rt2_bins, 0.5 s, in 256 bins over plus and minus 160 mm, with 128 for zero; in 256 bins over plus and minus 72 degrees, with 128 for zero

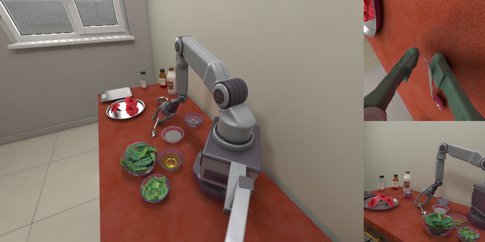R 409 -203 787, 68 18 -71, -74 17 -66, 17. Camera 30 380 1318, 28 -73 -62, -94 -35 0

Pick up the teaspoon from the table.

0 126 135 132 147 150 146 178
